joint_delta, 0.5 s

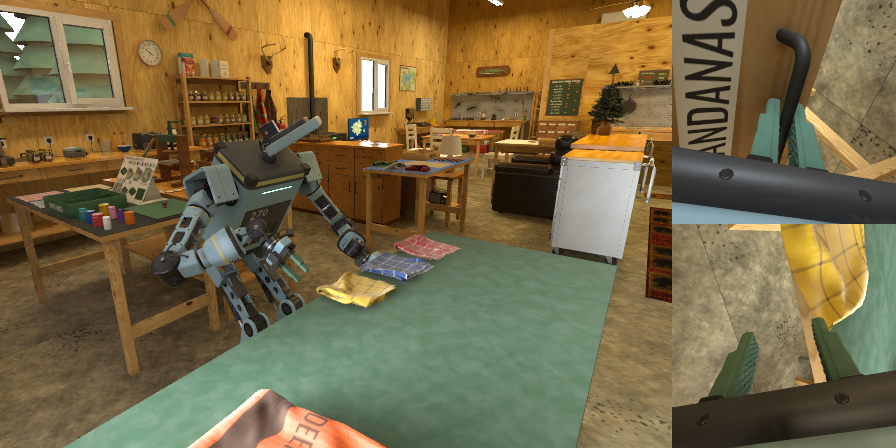R joints 55 52 -30 136 29 -74 -39, 521 -239 838, 75 18 -63, 64 -1 76, 50. L joints 55 30 -48 101 -15 -54 -27, 618 188 678, 88 0 -47, -47 0 -88, 10. Torso joints 321. Base. Camera 1363 -1122 1374, -59 75 -29, 79 61 -2

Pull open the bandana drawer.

R499501501503499499502500 L449524502574470469512490 B500500500
